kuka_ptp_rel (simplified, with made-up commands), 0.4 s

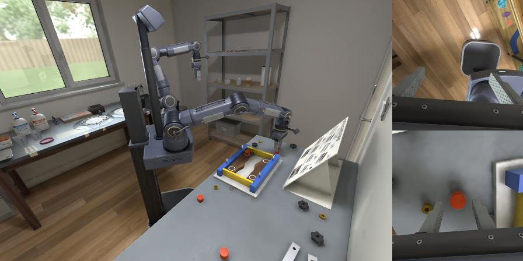R joints 7 71 8 39 -29 70 64, 673 -244 44, 0 0 -100, -85 -53 0, 48. L joints 8 -11 8 93 -19 97 -2, 310 319 414, 0 0 -100, 0 -100 0, 110. Torso joints 574. Base. Camera 20 -1053 653, 16 88 -44, 98 -21 -6

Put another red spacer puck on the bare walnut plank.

R: PTP_REL {A1 0.31, A2 1.23, A3 -0.22, A4 -0.18, A5 -0.04, A6 -1.14, A7 0.00}
L: PTP_REL {A1 0.00, A2 0.05, A3 0.01, A4 -0.04, A5 -0.01, A6 0.01, A7 0.02}
